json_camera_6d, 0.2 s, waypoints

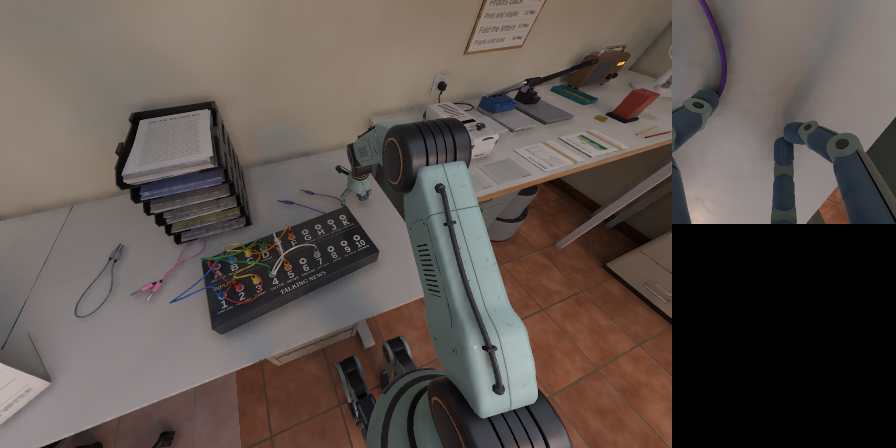R 91 -110 898, 6 40 91, 89 -43 13, 41, tips 0 -69 146, 7 4 147, -8 4 147. Base. Camera 1393, 0 -62 -79
{"arm": {"position": [0.091, -0.110, 0.898], "rotation": [-0.443, -0.811, 0.383, 0.895, -0.427, 0.131], "gripper": 0.041, "thumb": [0.000, -0.069, 0.146], "index": [0.007, 0.004, 0.147], "middle": [-0.008, 0.004, 0.147]}, "base": [0.000, 0.000, 0.000]}

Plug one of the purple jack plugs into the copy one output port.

{"arm": {"position": [0.115, -0.113, 0.903], "rotation": [-0.415, -0.814, 0.406, 0.906, -0.411, 0.103], "gripper": 0.039, "thumb": [0.000, -0.066, 0.147], "index": [0.007, 0.004, 0.146], "middle": [-0.007, 0.004, 0.147]}, "base": [0.000, 0.000, 0.000]}
